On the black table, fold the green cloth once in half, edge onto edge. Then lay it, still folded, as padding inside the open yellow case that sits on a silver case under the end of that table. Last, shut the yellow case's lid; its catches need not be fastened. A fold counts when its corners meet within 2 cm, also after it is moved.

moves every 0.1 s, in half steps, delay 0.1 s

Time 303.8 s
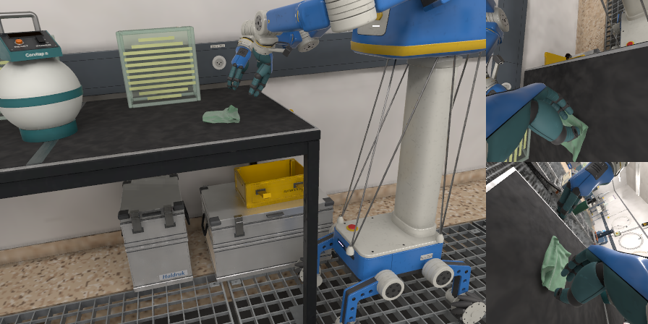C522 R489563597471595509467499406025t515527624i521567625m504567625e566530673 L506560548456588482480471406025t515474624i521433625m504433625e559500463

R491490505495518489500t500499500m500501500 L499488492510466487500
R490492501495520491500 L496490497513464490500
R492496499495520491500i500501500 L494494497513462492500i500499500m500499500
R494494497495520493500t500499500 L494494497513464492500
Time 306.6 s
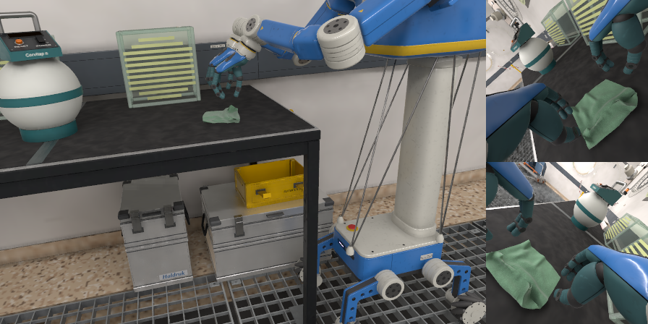C522 R478563592502600491402500479029t515525624i521569625m504569625e560542654 L485563556499600509600500505029t515475625i521431625m504431625e558522484

L492500503502488502500
hold
R502496498
hold
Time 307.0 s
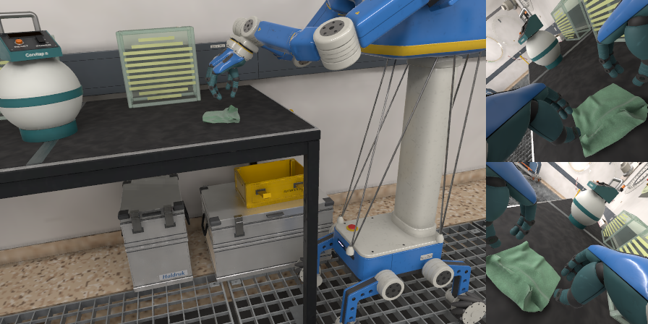C522 R478563591501599490402499482029t515525624i521569625m504569625e560543653 L483563556498599510599501513029t515475625i521431625m504431625e558522486

hold
R504498500502494500500 L500500498500504500500
R504498500502488500500 L498502498498508500500t500499500m500501500
R504498500502478502500 L494502499498512500500t500494499i500503499m500502499
R506498499502472502500 L492504499496516500500t500497500i500503500m500503500
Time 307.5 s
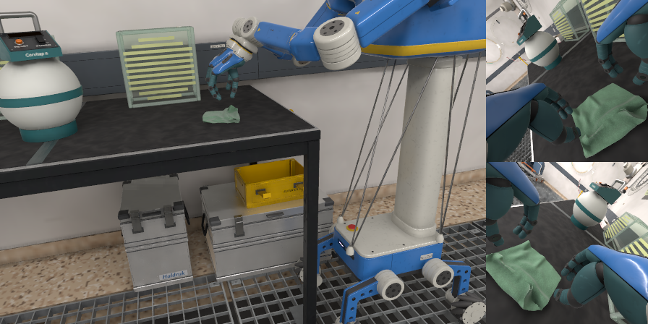C522 R478563591502600491403500476029t515525624i521569625m504569625e560541655 L483564556498600510600501509028t515475624i521431625m504432625e558522485

R508500499504466502500 L488506497496522500500t500492498i500505499m500503499
R508502499504462502500 L486508498496524500500t500498500i500503500m500504500
R508500497504460503500 L484508498496526500500t500496500m500501500
R508500497504460503500 L484508498496528502500t501491498i500505499m500503499
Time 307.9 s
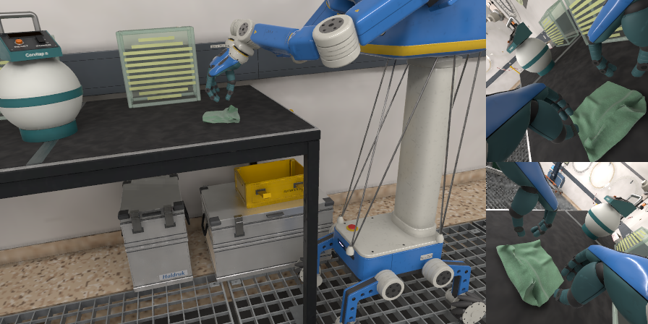C522 R479564591502600494412499453029t515525624i521569625m504569625e559538659 L479566556500600507600501494018t515469624i521436625m504436625e557520485

R508500497504462503500 L485508496496528502500t500501500i500499500m500501500e492484497
R508500499504462503500 L485510496496528500500t500495498i500504499m500503499
R508500497504460502500 L483510496494528501500t499502502i500501501m500503501
R508502497504460502500 L484510498494528501500m500503501
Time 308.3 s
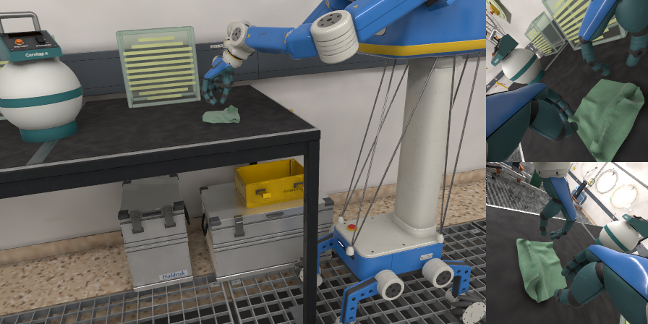C522 R480565591501600498428499430029t515525624i521569625m504569625e557534661 L476569556500600503596501474011t516465623i521439624m504438624e555517485

R509504493504462502500 L484512498496528500500t500500502i500502501m500503501
R513508488502460502500 L484514498496528502500t500496500i500504500m500505500
R512512484500460500500 L482522500498526502500t500496500i500505500
R512514482500460500500 L480530502500526500500t500494498i500503499m500502499
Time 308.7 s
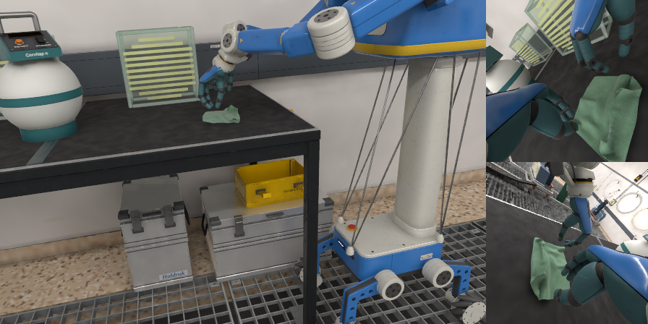C522 R482567590500600500451500413029t515525624i521569625m504569625e555532661 L472572555500600500589500455006t515463625i521442625m504442625e554516488

R512512480500460500500 L480532500500522500500t500496500i500504500m500504500
R512514480500462500500 L484526500500518500500t500496500i500504500m500505500
R512514480500462500500 L491522493500512500500
R514514482500462500500 L497518488t500498499m500501499
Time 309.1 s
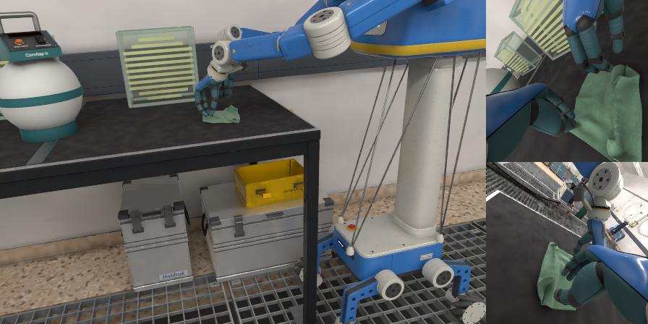C522 R484570586500600500477500403029t515525624i521569625m504569625e551532658 L467579556500600500582499442000t515459624i521446625m504447625e553516493

R512510482500464500500 L500514482500502502500t501488496i499508497m500503498
R510508485500468500500 L502508484t502479491i499514494m500506497
R509506487500476500500 L504506483t503475489i499517493m500508497
R507504491500484500500 L504502485i498516492
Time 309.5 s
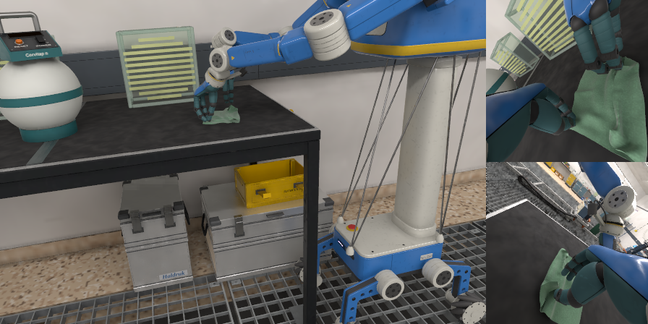C522 R485573583500600500501500400029t515525624i521569625m504569625e548532654 L467582553500600500581500441000t515455623i521448625m504450624e554518492

L503498490m501506497
Li501518492
Li496515493
hold
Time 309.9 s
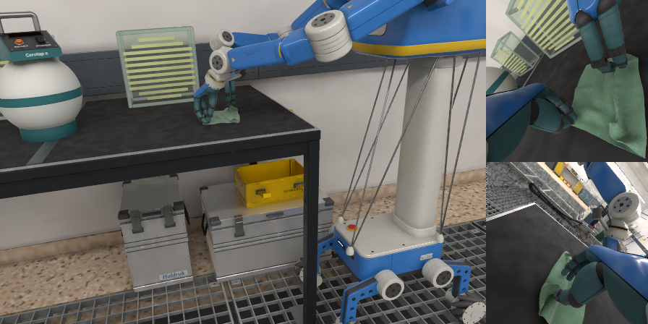C522 R486574582500600500506500400029t515525624i521569625m504569625e547532653 L467582551500600500581500441000t514452622i521448625m504451624e554518492

hold
Li495511495
L504498500i495508496
hold
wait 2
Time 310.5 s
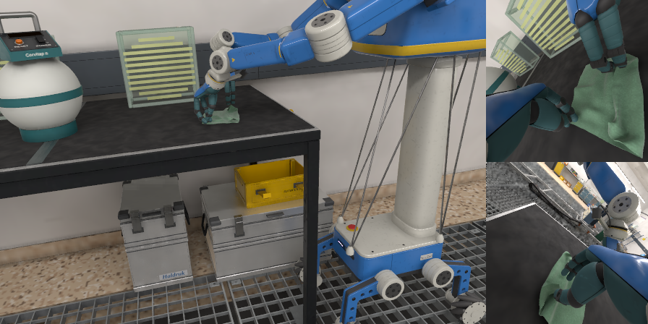C522 R486574582500600500506500400029t515525624i521569625m504569625e547532653 L467583551500600500581500441000t515447621i524454623m504450624e554518492

L504498500
L504502498i496509495
L504504498
L504504498
L502504500
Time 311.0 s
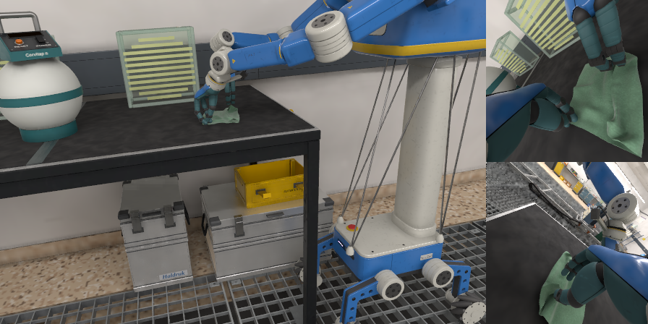C522 R486574582500600500506500400029t515525624i521569625m504569625e547532653 L467584551500600500581500441000t515447621i524454623m504451624e554518492

hold
hold
hold
R500498500500504500500 L504496498
R496496502500512500500t501505499i500497499m500498499 L504488498
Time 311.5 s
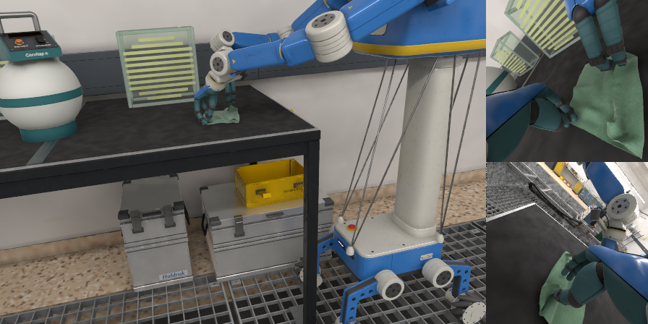C522 R486574582500600500506500400029t515525624i521569625m504569625e547532653 L467584551500600500581500441000t515447621i524454623m504451624e554518492

R495494505500522500500t500502500i500497500m500498500 L504478498
R495492507500528500500t501506499i500496500m500498500 L504470500500498500500
R493492509500532502500t500501501i500498501m500497501 L508472499502494500500m501506497
R491492507500536502500t500505499i500498499m500498499 L512478499504490498500t503486493
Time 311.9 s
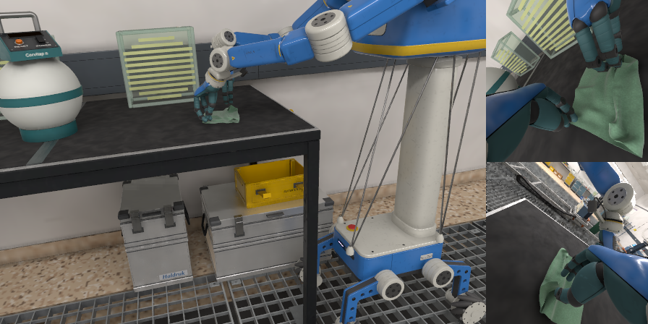C522 R484573584500600500490500401022t515529624i521566625m504567625e550532656 L467580551500600500581500442000t515447620i524454623m504451624e554517490

R491494507500538500500t500501501i500498500m500497500 L516484496504486498500t502493496i496505497m500503498
R491494507500540500500t500504499i500496499m500498499 L516486498504482498500t500507501i497498500m500497500
R489494507500538500500t500500501i500498501m500497501 L516486498506480497500t500516504i497490502m500493501
R491494507500538498500t500505499i500498500m500499500 L518486498506480497500t501517504i499490502m500492501
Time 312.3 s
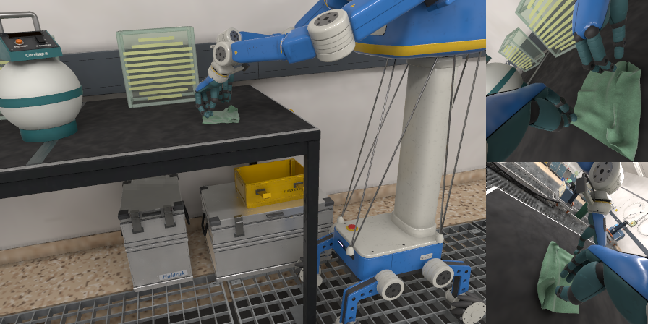C522 R482572585500600500463500407016t515532624i521562625m504564625e553534658 L470577551501600503587500451000t514448620i522452623m504449624e555518486

R493496505498538496500t500500501m500498501e514516496 L520486498504480498500m500493502
R492498503496538497500t500505499i500496499m500498499 L518488498504480498500t501517505i500491503
R492500503496538497500t500498500i500501500m499500500 L516492498504480498500t500518504i501492503
R492498503496538497500t500504499i500497500m500498500 L514498498504480500500i502491503m499493503
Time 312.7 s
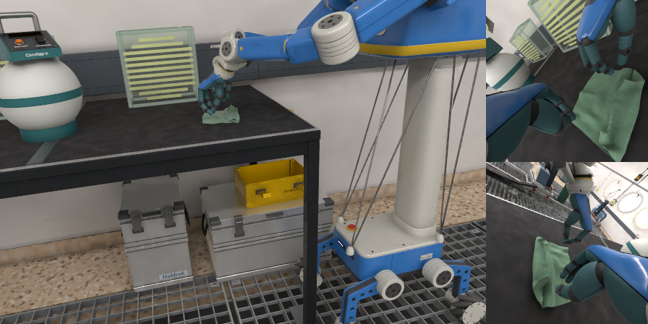C522 R480572587503600497440500420011t515535624i521560625m504561625e556537658 L473575551503600506593500464000t514448619i522448624m504447623e557519483

R494500503496538497500t500497501i500502501m500501501 L514502500504480500500t499518504i502492503
R494500503495538495500t500504499i500498499m500499499 L512504501504478502500t500507502i500498501
R494500503495538495500t500498501i500501500m500499500 L512504501504478500500i499500500
R494500503496538497500t500504499i500496499m500497499 L512504501504480500500m501500500
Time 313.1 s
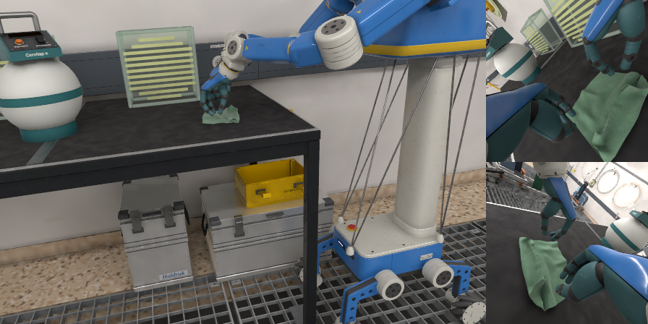C522 R478573587505600493420500440010t515536624i521559625m504561625e558540656 L475576552501600509598501479011t513466623i523440627m503441626e559523483

R496504498498538498500t500499501i500500501m500498501 L512502501504480500500i499501499e504508502
R499506494498538500500t500505499i500498500m500499500 L512502501504480502500t501499500m501501500
R501508492498538500500t500498501i500502501m500501501 L512502499502482502500m500501500
R501510494498538500500t500499500i500500501m500499500 L510502501502486500500t501499501i499501500
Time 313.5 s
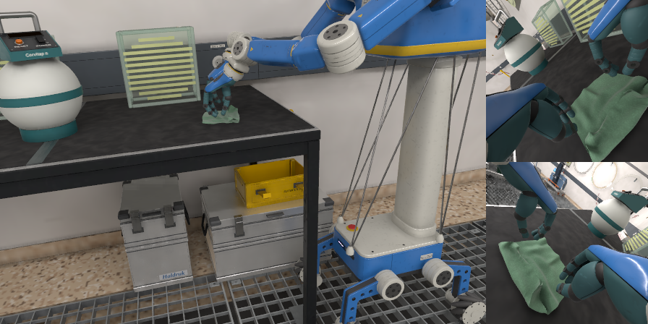C522 R477575587504599489407500464006t515537624i521558625m504559625e561544652 L477577552500599512600501493009t514466624i522441626m504441626e561525483

R501510494498534500500t500498501 L508500501502488500500t501499501
R503508494498528502500i500499500m500499500 L506500499502490500500
R502504496498522502500 L506500499500492500500
R502502496498516500500 L506498499500496500500
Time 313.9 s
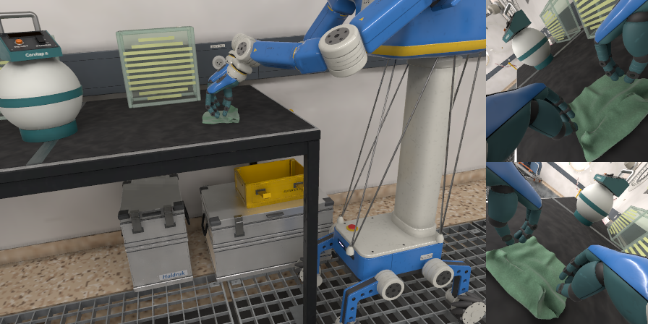C522 R477577586501599487401499486008t515535625i521558626m504558625e564548647 L478578552499599513600501501008t515465624i521442626m504442626e561527484

hold
hold
hold
R504506500 L502506500500498502500
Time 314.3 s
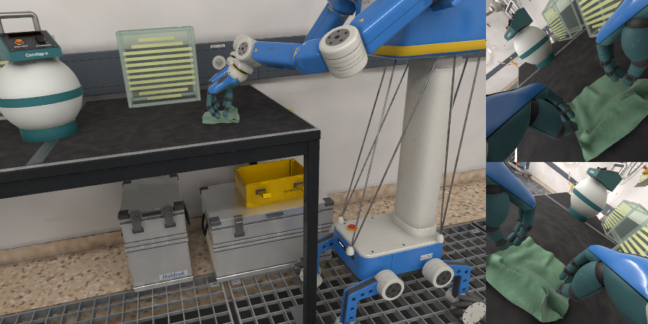C522 R476577586500599486400499491008t515536625i521558626m504558626e564549647 L479578552499599513600501502008t515465624i521442626m504442626e561527484

R504516500502500502500 L502514500
R504520498 L502518500
R504518498 L502514500
R502510498 L502510498
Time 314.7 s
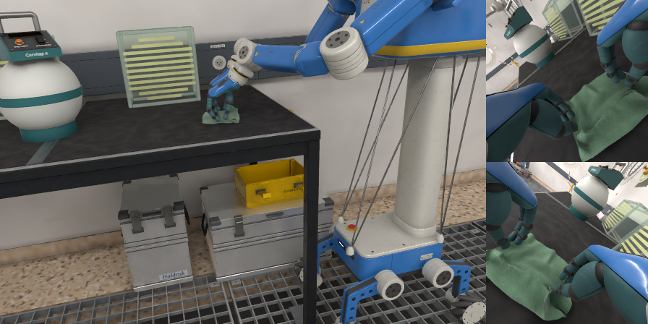C522 R477581586500599487400499491008t515536625i521558626m504558626e565550646 L478581553498599513600502503008t515465624i521442626m504442626e562528485

hold
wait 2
R504498500 L504498500
R504502500 L502500500
R502504498 L502504500
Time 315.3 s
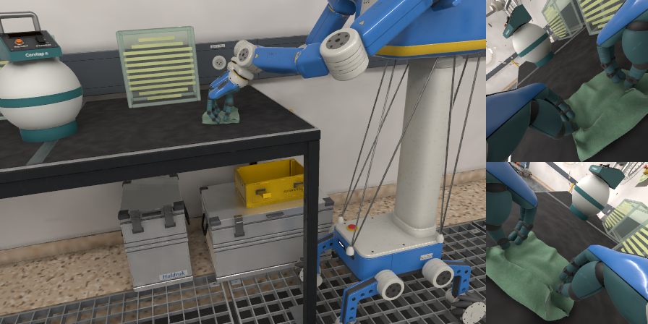C522 R477582586500599487400499491008t515536625i521558626m504558626e566550646 L479582552498599513600502503008t515465624i521442626m504442626e562529486

R502504498 L502506500
R502506498 L502506500
R502504498
Rm500502501 L502504498
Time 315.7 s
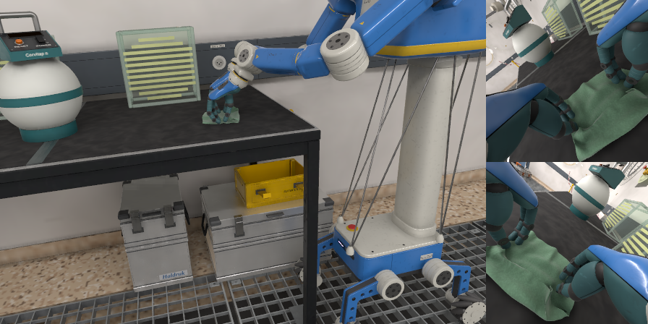C522 R477583585499599487400498491007t515536625i521558626m504557625e566550646 L478583553497599513600502503007t515464624i521442626m504443625e562529486

hold
R502502500t500499500
Lm501498501
Rm500503501
Rt500496500i500503500m500506501 L504504500t500504500i500497500m500495501
R506502499 L506502499m500494501
R508502499t500493500i500505500m500509502 L508502499t500508500i500495500m500491501
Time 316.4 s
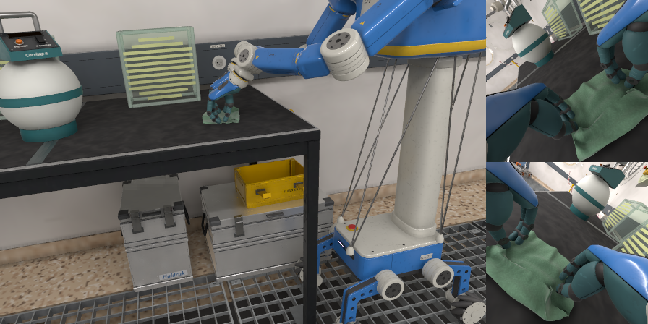C522 R477583585499599487400498491010t515534624i521560626m504559625e566550646 L479583553498599513600502503009t515465624i521441626m505441625e562529486

R508502499t500493500m500508502 L510502499t500507500m500491501
R508502499t500491499i500505499m499510501 L510502499t500510500i500495500m500489501
R508502499t500495500i500503500m499510501 L508502499t500509500
R508502501t500496500i500505500m499511501 L508502497t500510500i500495500m499489501
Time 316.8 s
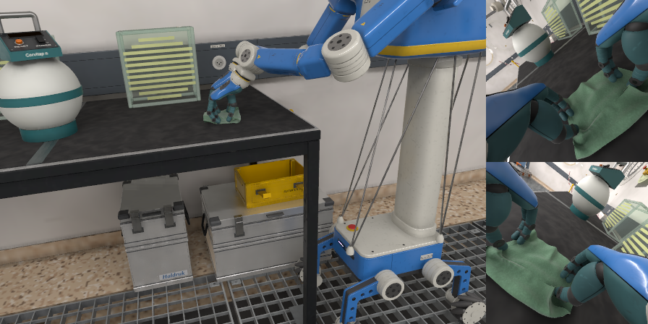C522 R478583585499599487400498491024t515526624i521565625m504566625e567551646 L480583553498599513600502503023t515472624i521436626m505433625e563530485

R508502501t500499500m500509501 L508502497t500508500
R508502501t500497500i500505500m500510501 L508502497t500509500i500495500m499490501
R508502499 L508502499m500492501
R508502499t500495501i500505500m500508501 L508502499t500508501i500494500m500491501
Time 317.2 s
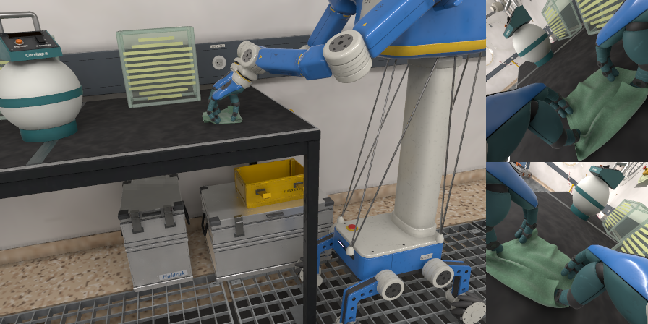C522 R480583586499599487400498491034t515523624i521570625m504576625e568551647 L481583553498599514600502503038t515481624i521430626m504426625e564530484

R508502499 L508502499
R508502501t500495500i500505500m501507500 L508502499t500507500i500495499m500491500
R508502501t500496500 L508502499m500493501
R508502501t500492500i500505500m501507500 L508502499t500509500i500495500m500492501
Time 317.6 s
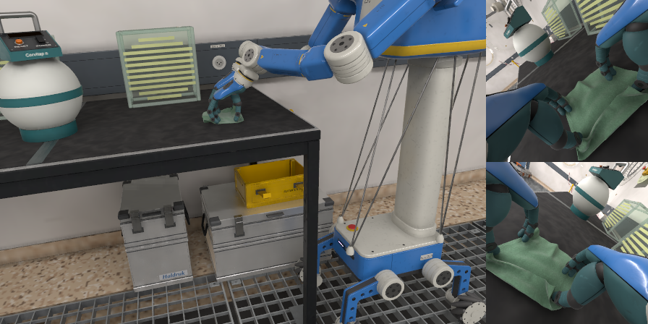C522 R481583586499599487400498491043t515520624i521575625m504581625e569551647 L483583553498599514600502503049t515486624i521425625m504418625e564531484

R508502501t500491500m500505501 L510502499
R510502501t500488500i500505500m500506501 L510502499t500507499i500495500m500493500
R510502501t500488500i500504500 L508502499t500504500m500495500
Rt500493500m499503501 L506502499t500501500i500501500
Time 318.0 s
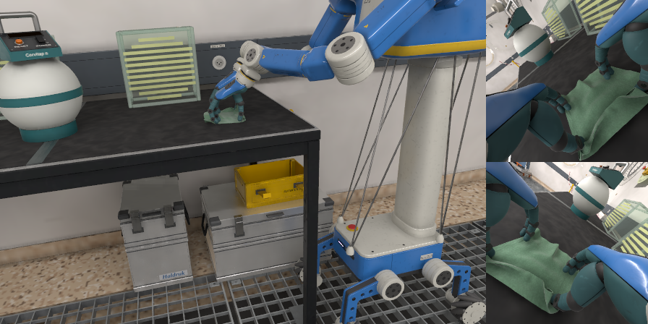C522 R482583586499599487400498491057t515511624i521580625m505586625e570552648 L484583553497599513600502503062t515493624i521419625m504413625e565531483

R504502500t500499500m499501501 L504502498t500490500i500507499m500503500
Rt500507500i500497500m499500500 Lt501479499i500513499m500508500
Rt501516499i500491499m500496499 Lt501471496i499516497m500512499
Rt501523497i500486498m500492499 Lt501480497i499511498m500510499
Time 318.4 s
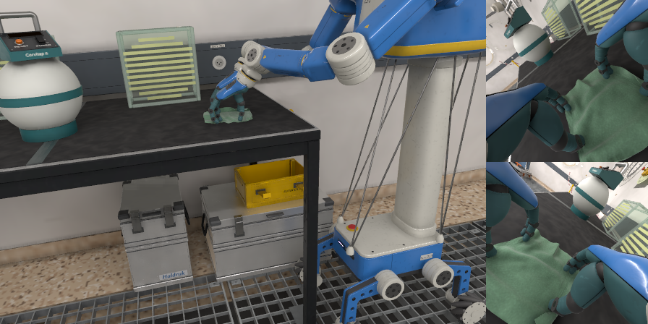C522 R483583586499599487400498491058t515511624i521580625m504588625e570552648 L485583553498599513600502503044t516481624i521428624m504416625e565531483

Rt501521496i499487498m500491499 Lt500492499i500506500m500508500
Rt500511498m500492500 Lt499502501m500506500
Rt500501501i500497501 Lt499505502i500500501m500504501
Rt499479503i501516502m500504502 Li500500501m500503501
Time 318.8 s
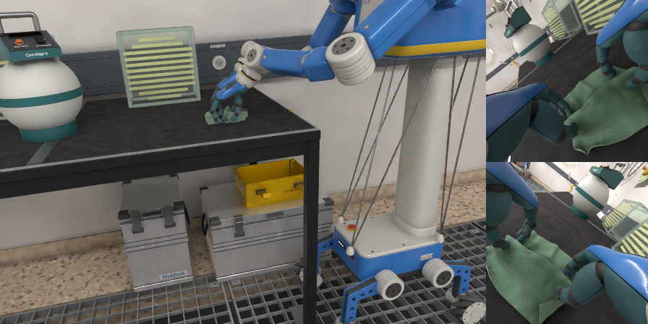C522 R483583586499599487400498491025t516532621i520566623m504578624e570552648 L484583553497599513600502503023t516469622i521437624m504425624e565531483

Lt500504501i500499501
Rm500507502
R502502500i500504500m499506501 Lt500502501m500502500
Lt500502501
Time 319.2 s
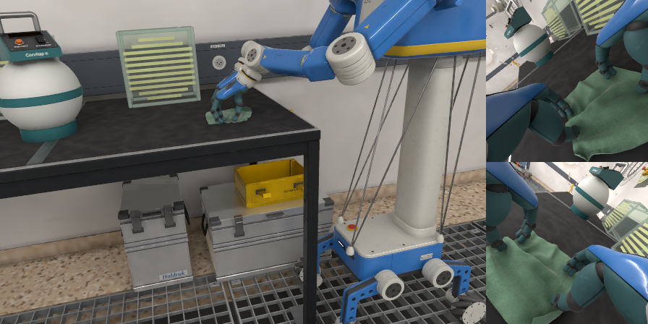C522 R483583586499599487400498491054t515513624i521582625m504581625e570552648 L484583553497599513600502503027t516473623i521436625m504426625e565531483

Rm499505501
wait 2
Rt500497500i500503500m500506501
R504502500 L504502500t499505501i500496501m500498501
R506502501t500495500i500504500m500508501 L508502499i500494501m500499501
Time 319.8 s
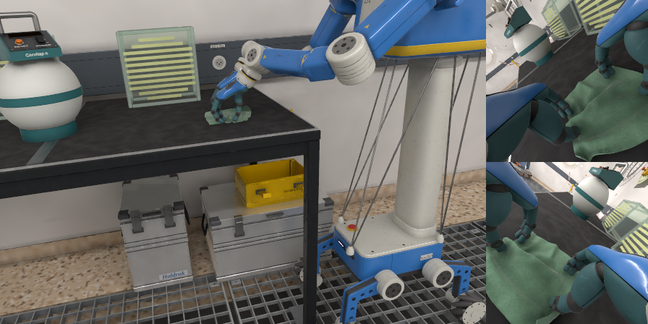C522 R483583586499599487400498491059t515510624i521584626m504585625e570552648 L485583553498599513600502503027t516473624i521436625m504428625e565531483

R508502501i500503500 L510502499t499518500i500480500m500487500
R508502501t500495500i500504500m500507500 L510502499t500505500i500493500m500499500
R508502499i500504500m500506500 L508502499t500516500i500486500m500488500
R508502499t500495500i500505500m501507499 L508502499t500508500i500497500m500496500
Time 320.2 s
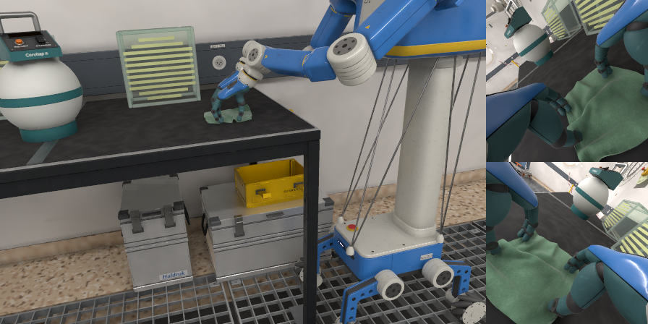C522 R484583586499599487400498491070t515505624i521588626m504592626e571552648 L486583553498599513600502503047t515483624i521422626m504421625e566532482

R508502501t500496500i500504500m501506500 L508502499t500521499i500486500m500482500
R508502501t500495500i500505500m500506500 L510502499t500511499i500497499m500492500
R508500501t500495500m500505500 L510502499t500518498i500489500m500483499
R508502499t500494500i500505500m500506500 L508502497t500511499m500486499
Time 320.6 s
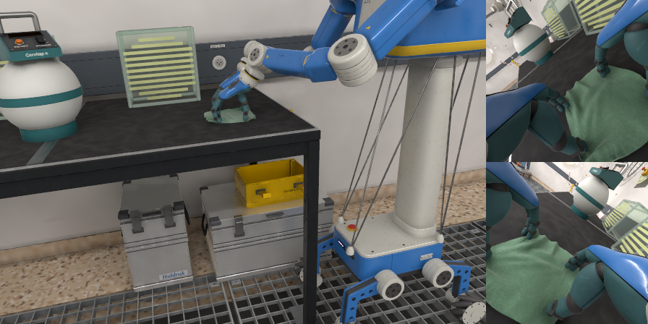C522 R485583586499599487400498491081t515500624i521594626m505599625e572552649 L487583553498599513600502503075t515500624i521412626m504408625e567532482

R508502499 L506502497t500507500i500491500m500485499
R508500499t500495500i500505500m499505500 L508500499i500493499m500488498
R508502501t500495500 L508500499m500493499
R508502501t500493499i500504500m499505500 L508500499t500502499i500494499m500499500
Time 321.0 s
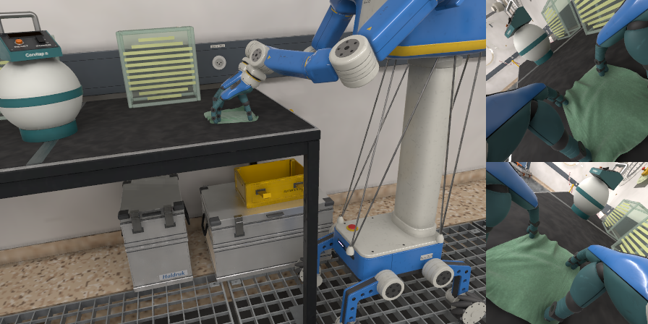C522 R487583586499599487400498491093t515494624i522600626m504604625e573552649 L489583553498599513600502503096t516509624i521401626m504391623e567533481

R508500501 L508500499m500505502
R508500501t500492498i500504499m499506500 L508500501t499505498i500496499m500503502
R508502501 L508500501m500503502
R508502499500502500500t500498499 L510500499
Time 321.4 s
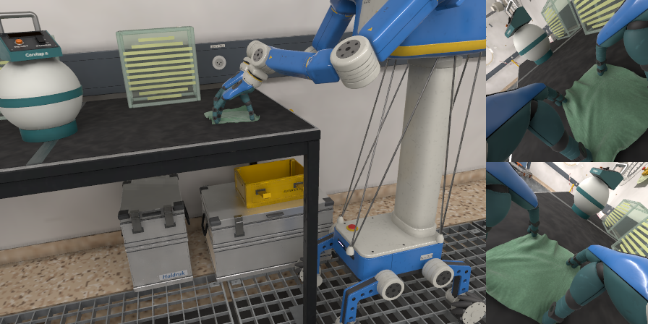C522 R488583586499599487400498491096t515487623i522604625m504609625e574553649 L490583553498599513600502503096t516512622i521395624m504391624e568533481

R506500499t500502501 Lt500500501i500499500
Rm500498500 L504502500m500504501
Rm500496501
Rm500495501 Lm500504501
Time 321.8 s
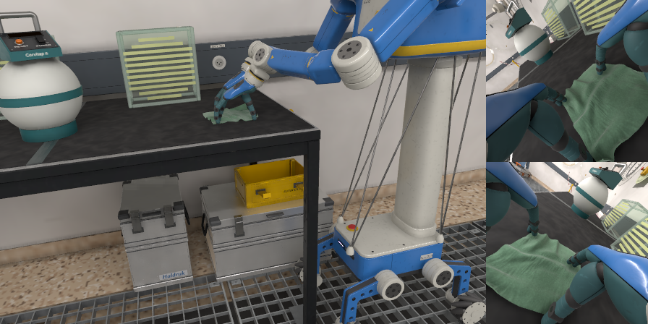C522 R489583586499599487400498492096t515488623i522606624m504611624e575553649 L490583553497599513600502503096t515513623i521394624m504392625e568534481

R502498500m500495501 L504500500
R502486500m500495501 L504488500m500504501
R502470500i499497501 L502472500t500497501i500502501m499507501
R496454500500496500500t500505502i499494502m500497501 L498456500500496498500m499504500
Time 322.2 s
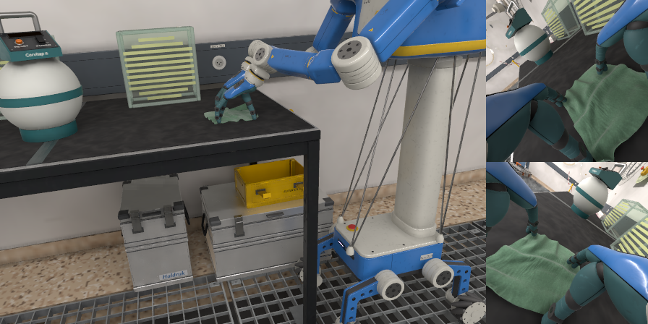C522 R489581586499599487400498492096t515488623i521605624m504606626e574552650 L491581553498599513600502503096t515512623i521394624m504396626e568533480

R488448503502494500500t500503501i500495501m500496500 L496446502500494498500t500492501i500504501m500503499
R475448509504488498500t500505501i500496500m500496499 L493446507498488498500t500493501i500506501m500503499
R463450512504480498500t500506500i500494499m500492499 L489452509498482496500t500493501i500506501m500504500
R463460514504480498500t500505500i500497499m500496500 L489462511498482496500t500495500i500505500m500505500
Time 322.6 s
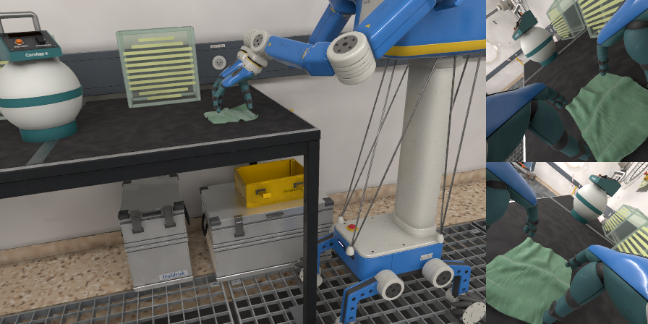C522 R484571588501599489401500483089t515494624i521596627m504601625e567548652 L489571554498599512599500512088t515504624i521401626m504401625e564530483

R473472511502486498500t500505500i500502498m500494500 L493474507498486498500i500504500m500505500
R487484506t500502500i500504499m500499500 L498484502498492500500t499500500i500499500m501500500
R498490500t500508501i500497500m500496500 L502490498t500494500i500503500m500502500
Rt500502500i500497500m500498500 Lt500499500i500502500m500501500
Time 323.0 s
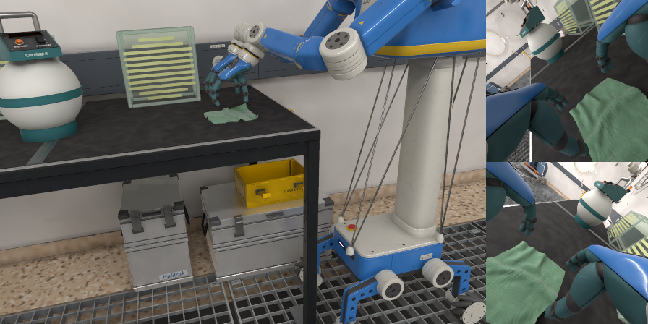C522 R480568590503599490403501477082t515499625i521596625m504596625e562545653 L488568555499599511598499518082t515501625i521404626m504404625e562528486

Rt500507501i500496501m500497501
Rt500498500i500501500m500499500 L502498500t500503500
Ri500501500
Lt500501500
Rm500501500 L500498500
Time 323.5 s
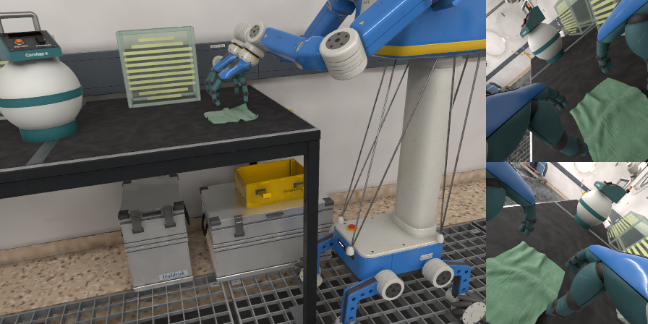C522 R480568590503599490403501477079t515500625i521594626m504594625e562545653 L488568555499599511598499518080t515501625i521406626m504405625e562528486

hold
hold
hold
R506498497500494502500m500499500 L506500499500506500500t500498500m500501500
R509500495500486502500t500508501i500495501m500497500 L508502503500512500500t500490501i500505501m500503500
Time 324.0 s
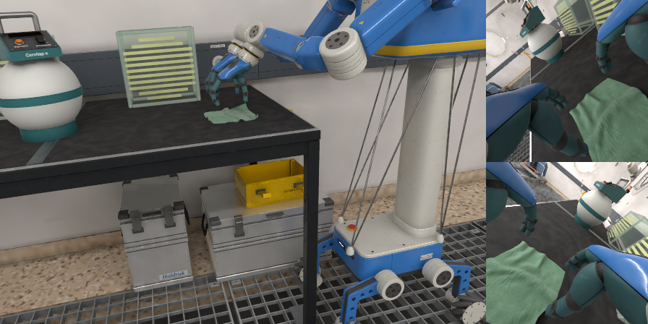C522 R480568590503599490403500476079t515500625i521594626m504594625e563545653 L487568556499599511599499517079t515500625i521406626m504406625e562528486

R513504494502480502500t500503500i500496500m500495500 L515504504500518500500t500496500i500503500m500505500e500494486
R515506492502474500500t500507499i500491499m500490500 L517504506500524500500t500492499i500508499m500510500
R519506490500468500500t500506499i500492499m500490500 L519504508498528502500t500493499i500507499m500511500
R521506489500464502500t500508500i500490500m500491500 L521506510498532502500t500490500i500510500m500509500
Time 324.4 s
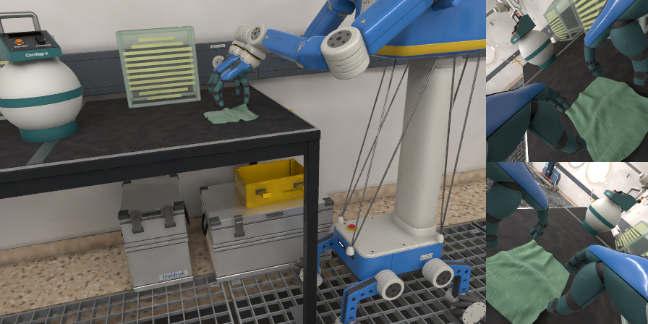C522 R483569588504600491409500459063t515508625i521585625m504585625e563543656 L490570557500599510600500501061t515491624i521414625m504415625e563528483

R521508491500462502500t500510500i500495500 L523506509500536502500t500498500i500502500m500501500
R521508489500462502500t500510500i500490500m500490500 L524508511500536500500t500492500i500505500m500502500
R521506489500464502500t500509500i500489500m500489500 L524508511500534500500t500497500i500505500m500505500
R521506489500462500500t500510500i500488500m500488500 L524508511500534502500t500490500i500512500m500512500
